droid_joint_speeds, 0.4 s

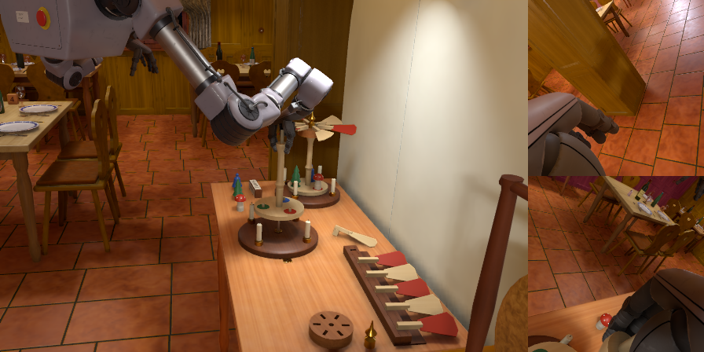R joints 6 40 104 77 -93 -66, 422 -352 1121, 1 2 -100, 15 99 2, 18, tips 12 26 124, 22 60 125, 5 60 125, -12 43 56, -28 40 51. L joints 29 27 96 27 -88 3, 593 425 1247, 0 0 -100, -100 0 0, 96, tips 15 12 123, 26 -105 124, 5 -106 125, -16 -106 122, -40 -102 103. Torso joints 797. Base. Camera -694 -1070 1526, 77 53 -35, 58 -82 3

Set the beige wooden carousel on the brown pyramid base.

[-0.03, -0.02, -0.02, -0.03, 0.06, -0.04, 0.96, 0.000, -0.003, 0.001, 0.000, 0.000, 0.000, 0.000, 0.000, 0.000, 0.000, 0.000, 0.000, 0.000, 0.000, 0.000, 0.00, 0.00, 0.00, 0.00, 0.00, 0.00, 0.00, 0.000, 0.000, 0.000, 0.000, 0.000, 0.000, 0.000, 0.000, 0.000, 0.000, 0.000, 0.000, 0.000, 0.000, 0.000, 0.000, 0.000, 0.000, 0.000]
